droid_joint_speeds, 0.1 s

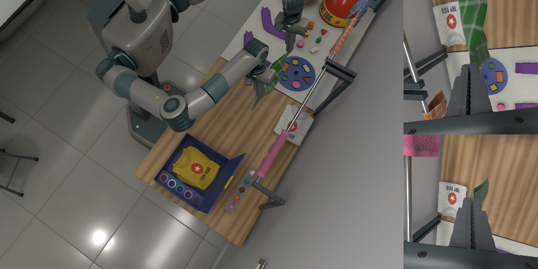R joints 116 11 -90 86 -81 92 -14, 639 29 502, 28 0 -96, -96 0 -28, 2. L joints 111 47 -82 98 95 -101 -38, 641 295 503, 27 0 -96, -96 0 -27, 2. Torso joints 778. Base. Camera 709 -545 1586, -15 26 -95, 84 55 1

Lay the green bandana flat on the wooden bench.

[-0.09, 0.21, -0.03, 0.67, -0.01, -0.08, 0.44, 0.97, -0.16, 0.15, 0.02, 0.64, 0.02, 0.11, 0.49, 0.97, 0.000, 0.000, 0.000, 0.00]
